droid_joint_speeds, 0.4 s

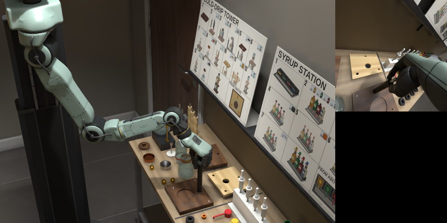R joints -65 20 89 -14 -75 22, 368 563 168, 0 0 -100, 73 68 0, 2, tips 7 41 147, 26 69 149, 8 54 85, -14 50 76. Torso joints 757. Base. Camera 1899 -165 1520, -79 30 -54, 36 93 -1

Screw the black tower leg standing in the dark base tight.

[-0.01, 0.00, -0.01, -0.01, 0.00, 0.00, 0.91, -0.011, -0.054, 0.012, -0.008, 0.052, 0.015, 0.000, 0.000, 0.000, 0.000, 0.000, 0.000, 0.000, 0.001, 0.000, -0.002]
